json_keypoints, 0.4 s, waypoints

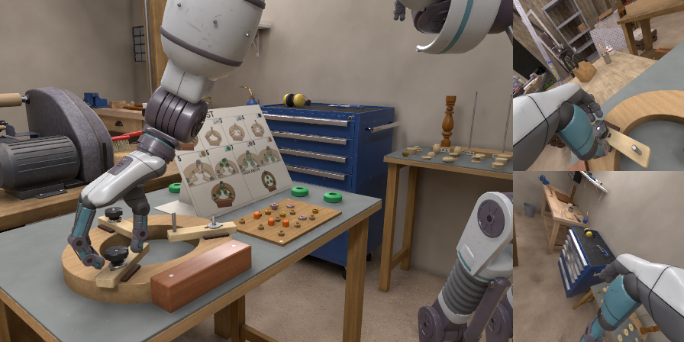R 599 53 574, 0 0 -100, 100 0 0, 119, tips 21 -14 152, 30 130 154, 6 130 155. L -251 868 83, 1 1 -100, 63 -77 0, 51, tips 21 -22 153, 34 -93 155, 9 -94 154. Base. Camera -887 663 373, 97 -5 -24, -5 -100 0
{"right": {"points": [598.0, 53.1, 693.6, 529.0, 52.9, 573.3, 668.0, 53.0, 573.9], "thumb": [21.3, -13.6, 151.9], "index": [30.0, 129.6, 153.6], "middle": [5.7, 130.3, 154.5]}, "left": {"points": [-251.9, 867.1, 202.9, -228.5, 841.0, 82.8, -273.3, 895.6, 83.0], "thumb": [21.4, -22.4, 153.2], "index": [33.6, -93.2, 154.6], "middle": [9.1, -93.8, 154.0]}, "base": [0.0, 0.0, 0.000]}

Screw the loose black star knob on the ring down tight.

{"right": {"points": [598.6, 53.4, 693.0, 529.4, 53.3, 572.8, 668.4, 53.4, 573.2]}, "left": {"points": [-251.3, 868.0, 201.8, -216.3, 864.6, 81.8, -286.6, 871.4, 81.9], "thumb": [21.4, -22.3, 153.2], "index": [33.5, -93.3, 154.6], "middle": [9.1, -93.7, 154.1]}}
